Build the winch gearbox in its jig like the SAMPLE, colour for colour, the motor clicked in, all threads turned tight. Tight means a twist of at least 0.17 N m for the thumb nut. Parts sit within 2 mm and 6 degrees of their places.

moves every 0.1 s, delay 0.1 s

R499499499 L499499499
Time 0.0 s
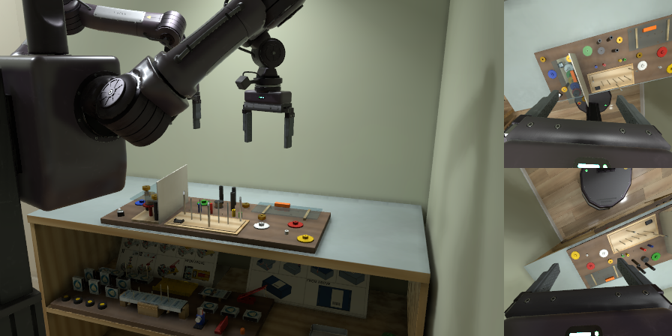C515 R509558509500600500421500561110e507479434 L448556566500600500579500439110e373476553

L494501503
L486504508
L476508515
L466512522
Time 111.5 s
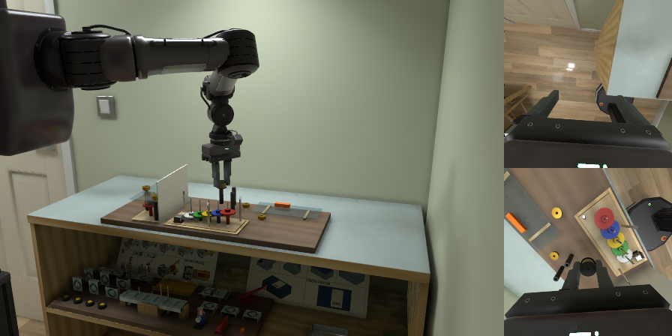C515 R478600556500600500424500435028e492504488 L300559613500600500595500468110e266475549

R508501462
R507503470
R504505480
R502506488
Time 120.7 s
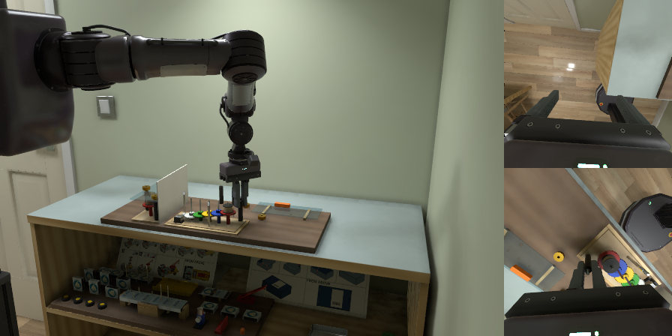C515 R492611542500600500414500449013e495505477 L300559613500600500595500468110e266476549

hold
hold
hold
hold
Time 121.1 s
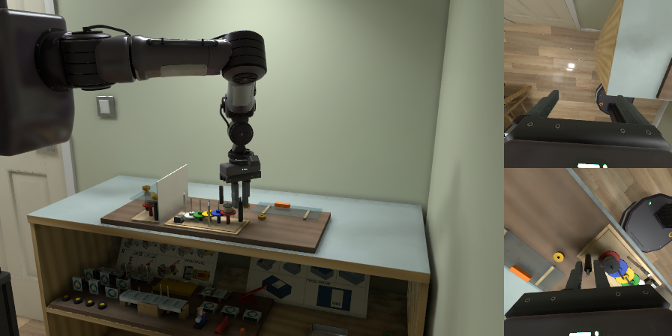C515 R492611542500600500414500448021e495505477 L301559613500600500595500468110e266476549

hold
R500492499
R499483500
R498474507
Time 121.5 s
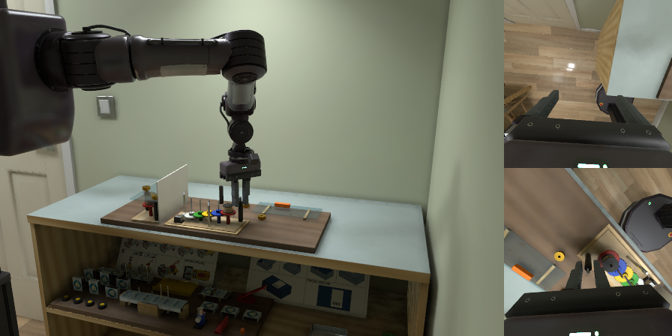C515 R492609542500600500414500448021e495505476 L301559613500600500595500468110e266476549

R497470516500500500505
R495476531
R493486542
R492494547e484495550
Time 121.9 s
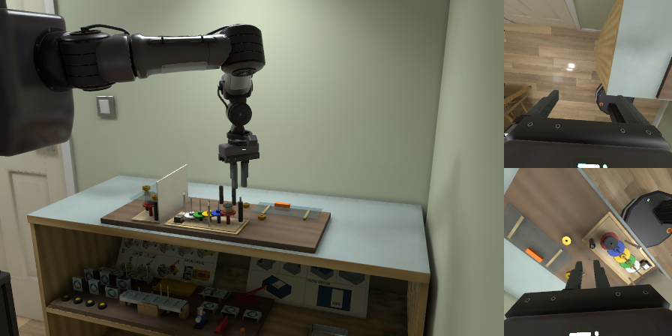C515 R490598552500600500414500448023e494502481 L300559613500600500595500468110e266476549

R492498547e479497552
R492502546
R492506542
R494512533
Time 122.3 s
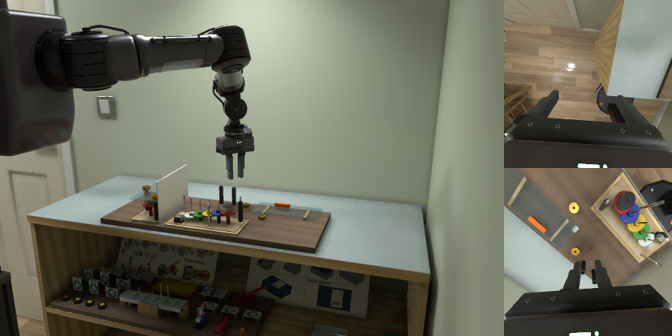C515 R487598574500600500414500448026e486501502 L300559614500600500595500468110e266476549

R496515524
R499515512
R500512504
R500507499
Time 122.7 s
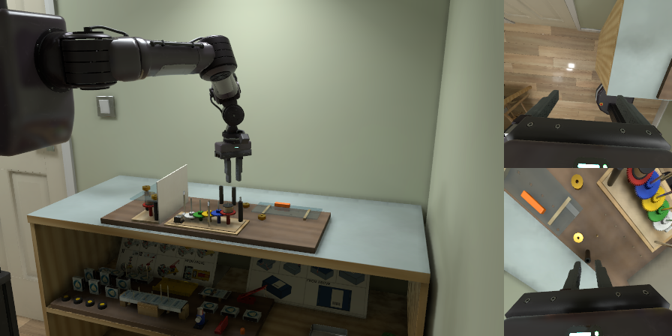C515 R485605583500600500414500449026e477506514 L300559614500600500595500468110e265476549

hold
hold
hold
R501506499500499500500
